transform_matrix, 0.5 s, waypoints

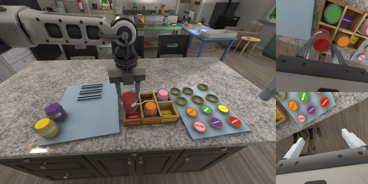R 357 -330 248, 0 0 -100, 0 -100 0, 110. L 403 93 156, -1 0 -100, 31 -95 -1, 53. Base. Head 9 42. Camera 123 13 426, 74 12 -67, 16 -99 0
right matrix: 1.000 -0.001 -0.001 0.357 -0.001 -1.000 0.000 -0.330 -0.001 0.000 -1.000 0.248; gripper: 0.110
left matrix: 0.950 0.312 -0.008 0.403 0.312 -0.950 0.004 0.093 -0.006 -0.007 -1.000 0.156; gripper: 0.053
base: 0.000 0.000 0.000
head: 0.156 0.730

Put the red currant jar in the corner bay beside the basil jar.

right matrix: 1.000 -0.001 -0.001 0.357 -0.001 -1.000 0.001 -0.330 -0.001 -0.001 -1.000 0.248
left matrix: 0.950 0.313 -0.005 0.408 0.313 -0.950 0.002 0.080 -0.004 -0.004 -1.000 0.157; gripper: 0.043
head: 0.158 0.730
